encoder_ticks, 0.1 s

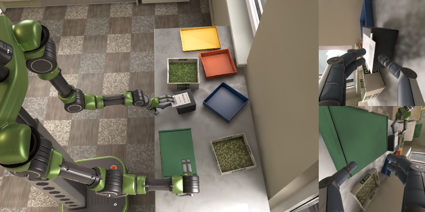R joints 8 27 64 13 -93 -94, 632 -159 162, 4 79 -61, 3 61 79, 64, tips 0 -42 145, 12 40 146, -12 40 147. L joints 6 -2 80 -1 -46 2, 619 284 78, 94 13 -31, -30 -4 -95, 26, tips 0 22 146, 12 -21 147, -12 -21 147. Torso joints 757. Base. Camera 512 -622 1634, 2 50 -87, 99 -12 -5
2135,2357,2781,2191,994,973,64,0,-42,145,12,40,146,-12,40,147,2118,2021,2961,2034,1529,2073,26,0,22,146,12,-21,147,-12,-21,147,757,0,0,2048

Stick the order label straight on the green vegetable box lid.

2135,2357,2781,2191,994,973,65,0,-41,145,12,40,146,-12,39,147,2118,2021,2961,2034,1529,2073,17,0,17,146,12,-16,147,-12,-15,147,757,0,0,2048
